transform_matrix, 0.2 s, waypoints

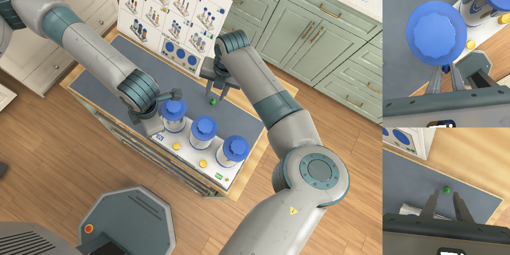R 710 -49 81, 0 0 -100, 25 -97 0, 40. L 481 55 97, 0 0 -100, -50 -86 0, 21. Base. Camera 350 -139 785, 28 13 -95, 55 -83 5
right matrix: 0.968 0.250 0.002 0.710 0.250 -0.968 0.004 -0.049 0.003 -0.003 -1.000 0.081; gripper: 0.040
left matrix: 0.864 -0.504 -0.001 0.481 -0.504 -0.864 -0.002 0.055 0.000 0.002 -1.000 0.097; gripper: 0.021
base: 0.000 0.000 0.000

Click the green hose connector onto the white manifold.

right matrix: 0.968 0.250 0.002 0.709 0.250 -0.968 0.003 -0.049 0.003 -0.003 -1.000 0.081
left matrix: 0.863 -0.505 -0.001 0.481 -0.505 -0.863 -0.001 0.056 0.000 0.001 -1.000 0.075; gripper: 0.000
